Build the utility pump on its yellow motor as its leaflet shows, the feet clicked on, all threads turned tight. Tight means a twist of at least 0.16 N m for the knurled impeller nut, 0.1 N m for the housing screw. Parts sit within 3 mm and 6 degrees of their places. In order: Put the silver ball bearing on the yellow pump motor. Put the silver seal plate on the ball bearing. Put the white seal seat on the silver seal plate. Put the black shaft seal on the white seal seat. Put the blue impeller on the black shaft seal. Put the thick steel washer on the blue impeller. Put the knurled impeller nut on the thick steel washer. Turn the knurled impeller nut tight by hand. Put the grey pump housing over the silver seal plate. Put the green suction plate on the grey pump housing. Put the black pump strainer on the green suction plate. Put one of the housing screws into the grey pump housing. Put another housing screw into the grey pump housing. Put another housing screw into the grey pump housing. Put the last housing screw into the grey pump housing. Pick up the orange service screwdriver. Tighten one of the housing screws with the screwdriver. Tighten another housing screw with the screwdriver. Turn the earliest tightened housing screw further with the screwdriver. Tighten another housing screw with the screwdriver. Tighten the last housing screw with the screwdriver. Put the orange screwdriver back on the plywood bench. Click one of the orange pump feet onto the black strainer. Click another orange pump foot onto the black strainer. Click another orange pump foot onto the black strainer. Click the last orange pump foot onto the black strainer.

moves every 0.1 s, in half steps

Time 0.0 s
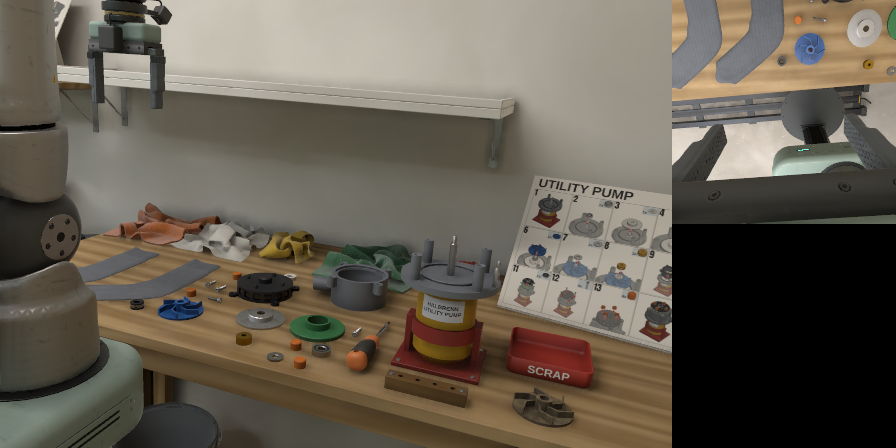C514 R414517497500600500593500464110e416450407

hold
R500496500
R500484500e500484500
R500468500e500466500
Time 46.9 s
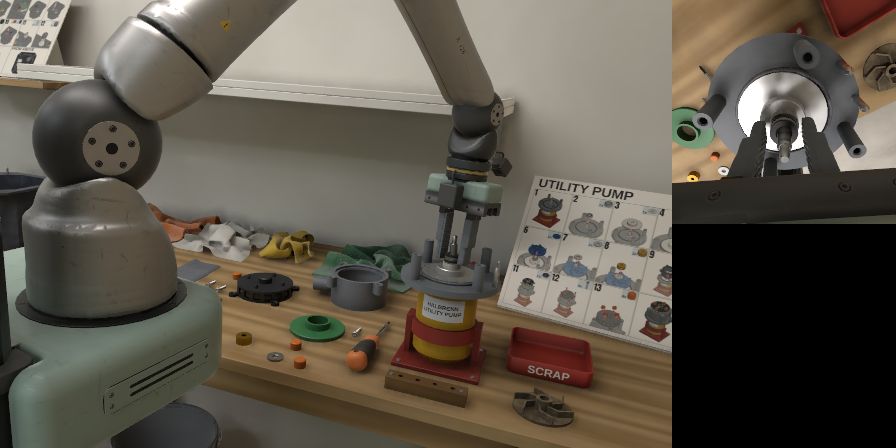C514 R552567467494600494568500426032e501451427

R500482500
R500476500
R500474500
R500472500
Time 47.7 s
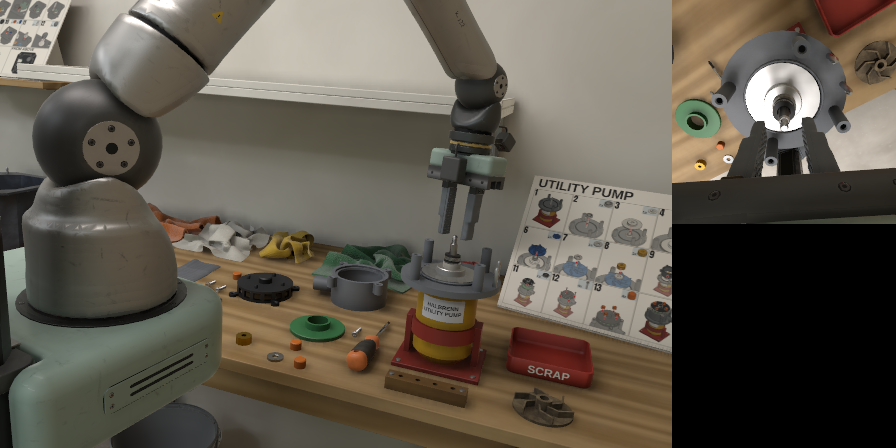C514 R552557467494600494568500426032e496446425

R461444511500496500500
R423462521500494500500
R392490531502492499500
R377512536502492499500
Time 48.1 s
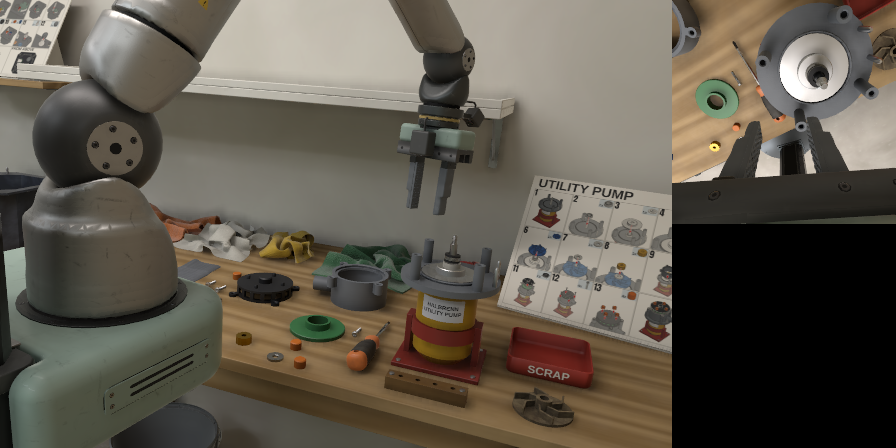C514 R536549471495600495571500429041e486439423

R377526536502490499500
R381538534502488499500
R381542534503488501500
R382546533503488501500
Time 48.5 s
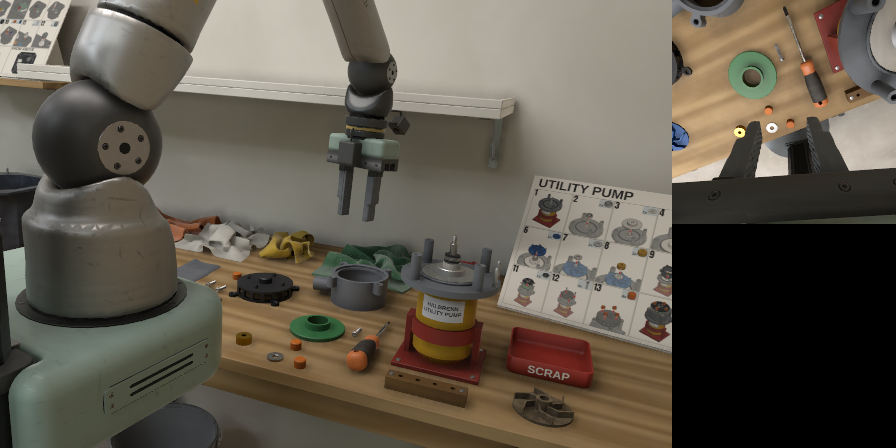C514 R509556479496600496576501436041e476436426

R384550533502488499500
R384550533504488498500
R386550532504488498500
R388554531502486499500
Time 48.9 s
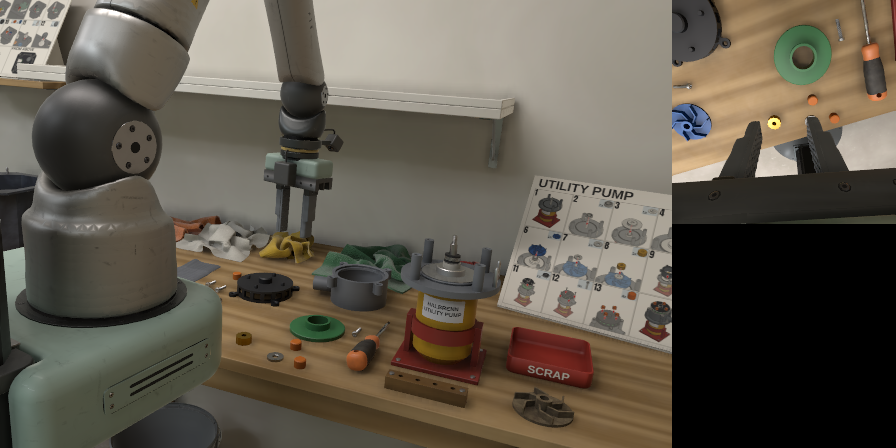C514 R484567486498600497582500443041e469437434

R385556534502486499500
R387556533502488499500
R388556531502490499500
R390560532504490498500
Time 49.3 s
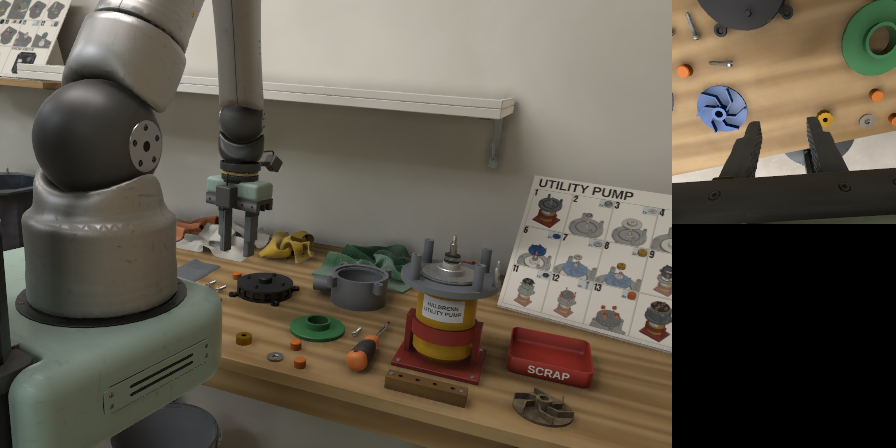C514 R459580494499600498587500451041e459444448

R392562531504490498500
R405560526502492499500
R425554520
R453542513501498502500
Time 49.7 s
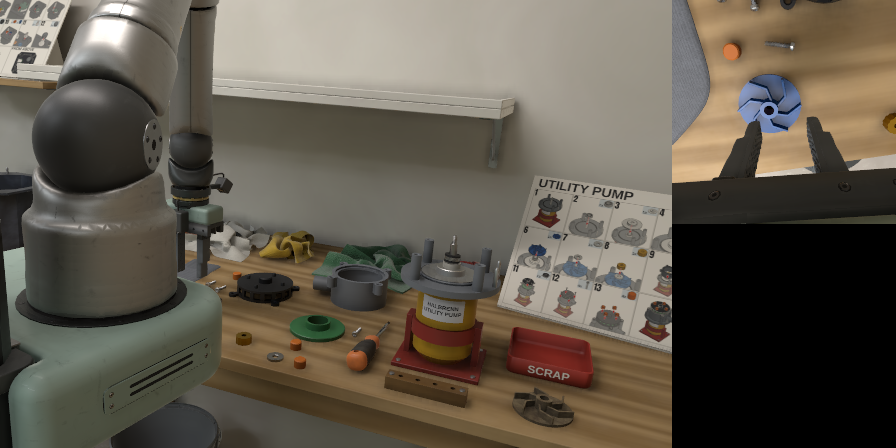C514 R438593500500600499590500456041e446453461

R476530506501498502500
R493514504
R498504501
hold
